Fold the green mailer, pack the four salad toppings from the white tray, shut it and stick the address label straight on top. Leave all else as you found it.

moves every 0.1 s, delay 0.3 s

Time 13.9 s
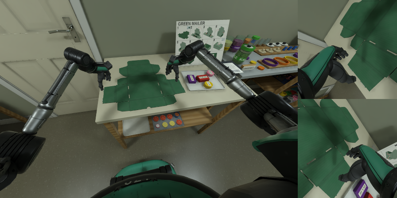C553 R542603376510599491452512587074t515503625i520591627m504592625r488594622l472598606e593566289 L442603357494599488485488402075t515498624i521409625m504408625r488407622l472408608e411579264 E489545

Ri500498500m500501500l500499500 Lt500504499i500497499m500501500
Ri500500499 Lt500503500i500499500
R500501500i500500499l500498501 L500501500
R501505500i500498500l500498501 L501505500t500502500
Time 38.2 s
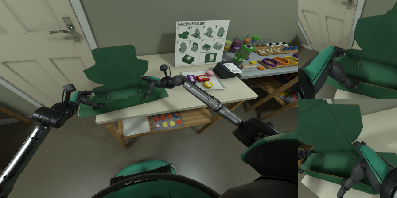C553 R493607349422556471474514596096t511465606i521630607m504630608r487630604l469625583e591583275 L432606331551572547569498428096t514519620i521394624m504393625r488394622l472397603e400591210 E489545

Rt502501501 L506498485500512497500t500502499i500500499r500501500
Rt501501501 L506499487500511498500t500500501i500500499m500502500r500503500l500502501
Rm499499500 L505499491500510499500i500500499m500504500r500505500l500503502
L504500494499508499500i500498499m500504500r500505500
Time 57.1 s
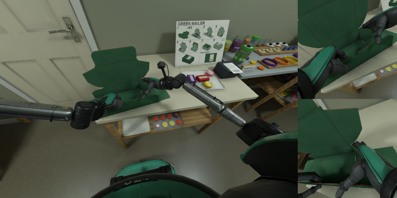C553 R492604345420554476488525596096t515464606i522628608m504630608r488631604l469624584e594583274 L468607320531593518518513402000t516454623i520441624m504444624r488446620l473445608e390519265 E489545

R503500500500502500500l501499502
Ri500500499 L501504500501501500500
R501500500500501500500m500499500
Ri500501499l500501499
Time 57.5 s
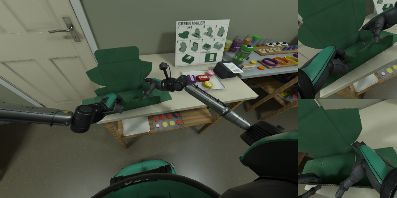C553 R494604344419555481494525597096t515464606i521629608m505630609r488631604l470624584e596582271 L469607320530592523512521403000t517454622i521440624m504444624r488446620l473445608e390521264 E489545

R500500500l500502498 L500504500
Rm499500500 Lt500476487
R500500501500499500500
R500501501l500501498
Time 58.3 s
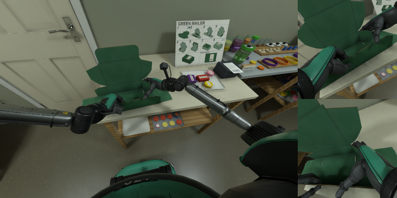C553 R494604344419555481494524597096t515464606i521630606m504630608r488631604l470625584e596582271 L469607320530592524511521403000t517454622i522440624m504444624r488446620l473445608e389521264 E489545

Ri500499501 L501505497499503500500
Rl499503496 L501505498499503500500
hold
hold
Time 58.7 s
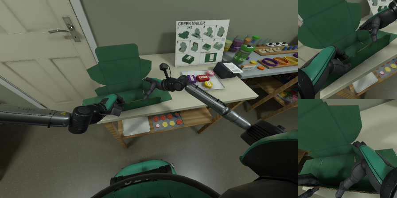C553 R494605345420556481492522597096t515464606i521630606m504630608r488631604l470624584e596582271 L469607319531592522506521403000t517454622i522440624m504444624r488447620l473445608e389521263 E489545

R500501500501500500500l500499501 Lt499477488
R500502500502500500500l501498503
R500504499503499501500i501499501r499500500
R500505499504499501500
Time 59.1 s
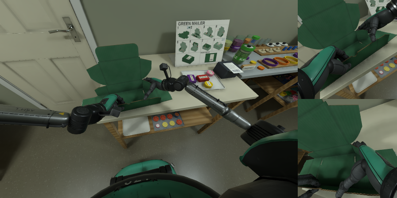C553 R494605345420556481492521597096t515464606i521630607m504630608r488631604l469627581e596582271 L469607318532592522504522402000t517454622i522440624m504445624r488447620l473445608e388520263 E489545

R500505499504500501500 L500505500
R500505500504500501500
R500505500r500499500
Rt495501500
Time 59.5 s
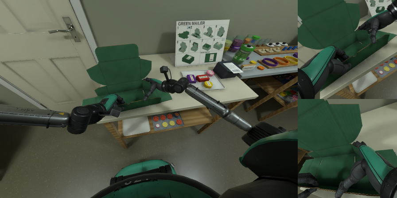C553 R495606345419556484492516598096t518463606i521630607m504630608r487631604l469625583e597583270 L469607318532592522504521402000t517454623i522441624m504445624r488447620l473445608e388520263 E489545

R499504500501500500500t493501500i500499501r500499501
Rt492502501
Rt492502501
Rt491502501
Rt491502501i499498501
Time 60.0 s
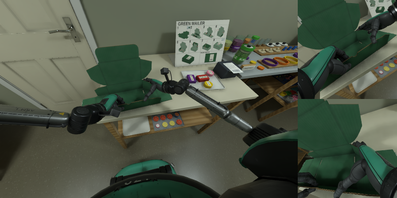C553 R495606345419556484491515599096t519463605i522630607m504630608r487630604l469625583e597583269 L469607318532592522504521402000t517454623i522441624m504445624r488447620l473445608e388520263 E489545

Rt490502501r500501500 L500504501
Rt490503501 L500503501t498482492i499511496m500508497
L500502501t499494498i500504499m500503499
Rt490503502r501500500 L500501501t500501500i500499500m500499500r500499500l500499500
Rt490503502 L500500501i500498500r500498500l500498500
Rt489503502 L500500500t500501499i500498500m500498500r500497500l500497500
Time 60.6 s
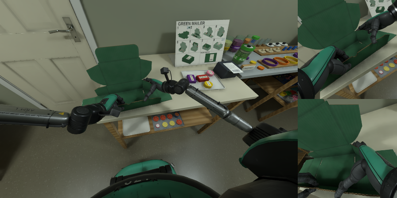C553 R495606345419556484491515598096t517463605i521630607m504630608r487631605l469625583e597583269 L469607318532592522504521402000t516455623i521441624m504445624r488447620l473445608e388520263 E489545

Rt489503502i500499501r500499500 Lt500501499i500498500m500497500r500497500l500497500
Rt488504502 L500499501t500507500i500494500m500493500r500493501l500493500
Rr500499499 L500496501t499516501i500489501m500490501r500490501l500491501
L500492500t499510502i500496501m500497501r500495501l500494501
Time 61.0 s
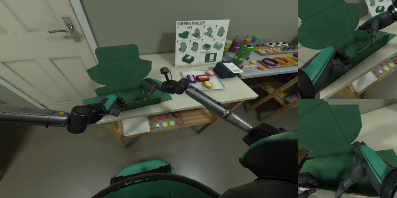C553 R495606345419556484491516598096t517463606i521630607m504630608r488631605l469625583e597583269 L469606318531593521504521402001t517457623i521438624m504443624r488445620l473443608e388520263 E489545

Rt487504502 L499486500t499511501i500494501m500495501r500492501l500492500
Ri501498501 L498479500500499500500
Rr500501501 L494476499500497498500t499510500i500490500m500491500r500490501l500490500
Rt487504502 L489476499499495496500t500503500i500497500m500498500r500498500l500498500
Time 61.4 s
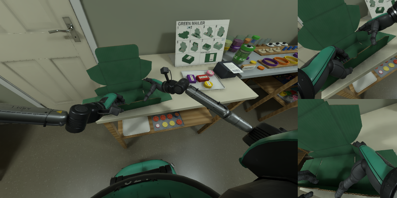C553 R495606345419556484491516598096t517463606i521630607m504630608r488630604l469625583e597583269 L469604318531593521504521402021t516470624i521431625m504435625r488437621l473434609e388519262 E489545

L480481498498491494500t500506500i500494500m500494500r500494500l500495500
Rt486504502 L472487497498488492500t500503500i499497500m500497500r500497500
L465492497498484490500t500509500i500492500m500491500r500491500l500492500
Rt486505502 L462495497497483488500t500503500i500497500m500497500r500497500l500497500
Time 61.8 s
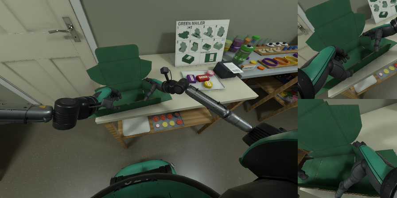C553 R495606345419556484491516598096t516463606i521629607m504630608r488631604l469625583e597583269 L466594317534591522510520403036t515477624i521424626m504429625r488429622l473426609e385514256 E489545

Rr500499500 L461498497497483488500t500507500i500493500m500493500r500493500l500495500
Ri500499500 L464500497498485489500t500503500i500497500m500497500r500497500
Rr499499500 L468503498499488490500t500508500i500492500m500492500r500492500l500492500
L473506498500491491500t500503500i500497500m500497500r500497500l500496500
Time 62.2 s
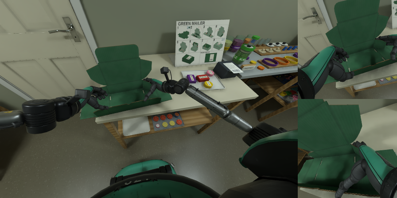C553 R495606345419556484491516598096t516463606i521629607m504630608r488631605l469625583e597583269 L449591316543586528537512408049t515484624i521417626m504422625r488422622l473420609e374520234 E489545

Ri500499501 L478509498501495492500t500508500i500493500m500493500r500493500l500496500
L481511499502497494500t500504500i500497500m500497500r500497500l500497500
Rt487505503 L482513499502498494500t500508500i500492500m500492500r500492500l500494499
Rr501500500 L484514499502499494500t500504500i500497500m500497500r500496500l500497499
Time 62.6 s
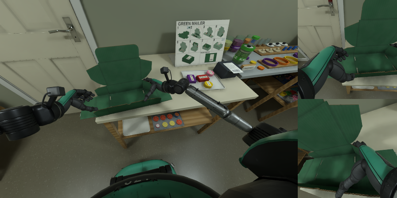C553 R495606345419556484491516598096t515463606i521630606m504630608r487630604l469625583e597583269 L439592315549580534550506414061t515490624i521411626m504416625r488416622l473413609e372529221 E489545

L485512499503499495500t500508500i500493500m500492500r500492500l499494497
Rr501501500 L487510499502499496500t500511500i500492499m500489500r500490500l500493497
Rt487505503 L491507499501499496500t500512499i500490497m500488499r500488500
Ri500499502 L494505500i500495498l500493497
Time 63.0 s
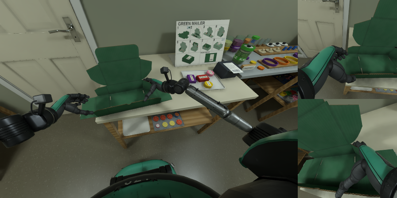C553 R495606345419556484491516598096t516463606i521630607m504630608r487630604l469625583e597583269 L431597315555574537552504415075t515497624i521404626m504409626r487408622l473409609e372538210 E489545

L497502501501500499500i500499500m500496500l499493497
Li499500500
L500500501i500499500
hold
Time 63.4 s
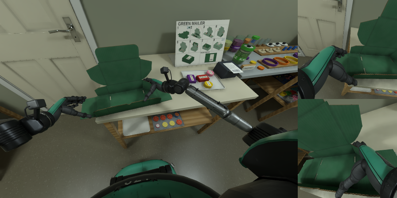C553 R495606345419556484491516598096t516463606i521630607m504630608r488631604l469625583e597583269 L428600314558571539553503415096t515509624i521397625m504397625r487396622l473402605e373542204 E489545

Ri500498501
Le501504497
L499500501e504513493
Li500499500e507522489
Rr500499500 Le510528488
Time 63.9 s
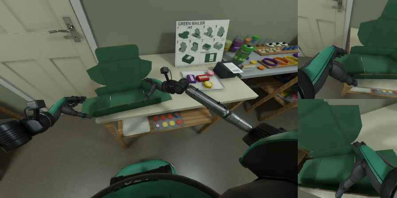C553 R495606345419556484492516598096t516463606i521630607m504630608r488631604l469625583e597583269 L428600315558571540553504415096t515510623i521397625m504396625r487396622l473399604e373543204 E489545

L500500502500499500500e512532487
Ri501498501 Le515534487
Le518536488
Ri501498500 L500499501e522537488
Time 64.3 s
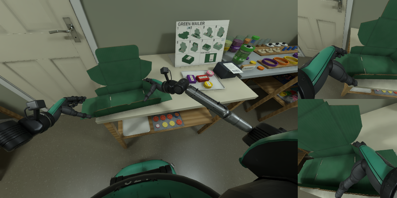C553 R495606345419556484491516598096t516463606i521630607m504630608r488631604l469625583e597583269 L428600315559571539553503415096t515510623i521397625m504396625r487396622l473399604e376551200 E489545

Le526539490
L500499502e529540492
L500501502500500501500e533540495
Rt487506503r499501500 L500500502e528531497
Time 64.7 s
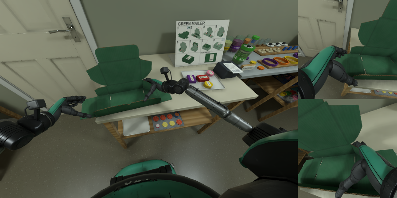C553 R495606345419556484491516598096t516463606i521629607m504630608r488630604l469625583e597583269 L428600315558571540554503416096t515510623i521396625m504396625r487396622l473399604e383566195 E489545

Ri500499501 Le515515499
L500500501500500500500
hold
Ri500499501
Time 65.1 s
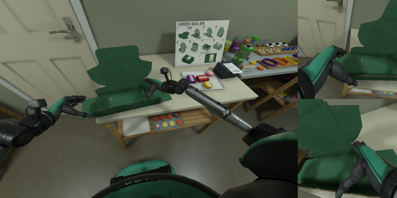C553 R495606345419556484491516598096t516463606i522629607m504630608r487631604l469625583e597583269 L428600315558571539553503415096t515510623i521396625m504396625r487396622l473399604e396582192 E489545

Rr501499501
L500501501500499500500
Ri500500501 L501502502500498500500m500501500
L504504503500497501500t500505498i500496498m500496498r500495499l500496498
L506506505500495501500t500501500i500501500m500501500r500500499l499498499
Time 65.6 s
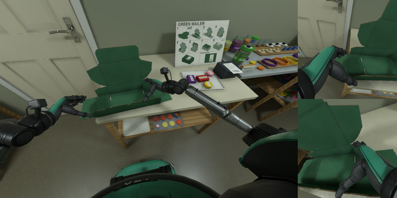C553 R495606345419556484491516598096t516463606i521629607m504630608r487631604l469625583e597583269 L428600315558571540553503415096t515510623i521396625m504396625r487396622l473399604e396582193 E489545

L506507508500494501500t500505498i500496498m500495499r500496498l499494496
L506507511500494501500t500505497i500494497m500494498r500495497l500494496
L503506516498495500500r500494498l500494496
Ri500498501 L501506521497497499500t500499500i500500501m501500500r500500501l500499499
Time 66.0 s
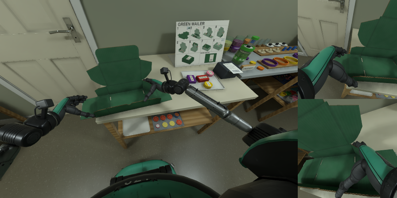C553 R495606345419556484491516598096t516463606i521630607m504630608r488631605l469625583e597583269 L429602316555571543558504419096t515513623i521395624m504395625r487394621l472396603e400586193 E489545

Rr500500499 L500505525496498499500t500502499i500497498m501497498r500497498l500497497e497508530
L500504528495499498500i500501500m500502501r500501501l500501501
L500503527496499498500t501505496i500495497m500496497r500495497l499495497
L502502523497499499500t507507495i500493496m500493496r500493496l500494495
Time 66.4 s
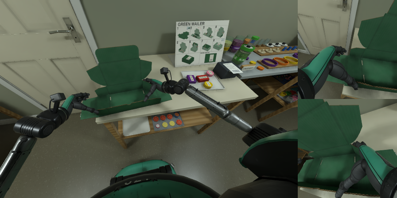C553 R495606345419556484491516598096t516463606i521630607m504630608r488631605l469625583e597583269 L431605325553573544563500422096t514517621i521390622m504389623r487389619l472392600e404592203 E489545

L502502517497498500500t502506495i500493496
L501501512t500504496
Rr499500501 L501501507m500499499l499497497
Lt503501498
